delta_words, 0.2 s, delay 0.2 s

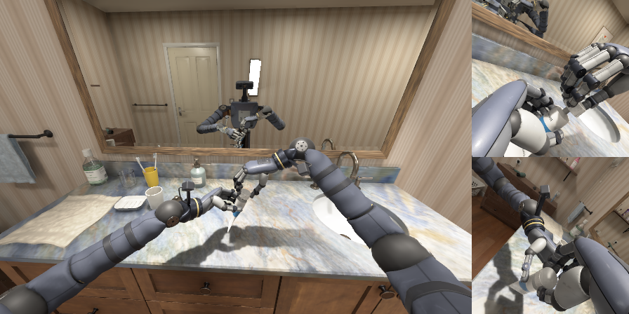R 33 320 427, -34 94 -2, -94 -34 5, 28, tips 16 24 125, 21 68 125, 4 67 125, -12 62 122, -28 64 109. L 11 370 429, 94 34 -5, -8 8 -99, 28, tips 16 -25 124, 22 -67 125, 4 -68 125, -12 -69 122, -28 -65 110. Camera 1432, 0 41 91, 100 0 0

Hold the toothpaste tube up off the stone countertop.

R left 4 down 9 tipnear 1 cw 2 close 15t501512498i499491497m500497499l500501500 L right 0 close 15t503468488i499520493m500508497r500505499l500500500
